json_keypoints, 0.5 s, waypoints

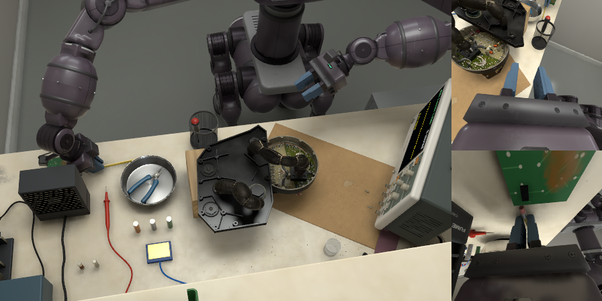R 608 -670 18, -4 37 -93, -99 -11 0, 7. L 565 -92 195, 23 -85 -46, -96 -26 0, 30. Camera 1289 -452 1138, -51 11 -85, 17 99 3
{"right": {"points": [613.3, -714.0, 129.7, 621.7, -668.4, 18.2, 595.0, -671.5, 18.2]}, "left": {"points": [537.0, 10.4, 251.2, 540.9, -98.7, 195.4, 589.3, -85.5, 195.5]}}

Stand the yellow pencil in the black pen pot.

{"right": {"points": [595.4, -664.2, 218.9, 604.7, -639.7, 101.4, 585.0, -643.0, 100.8]}, "left": {"points": [537.4, 10.2, 251.2, 541.3, -98.9, 195.3, 589.7, -85.7, 195.5]}}
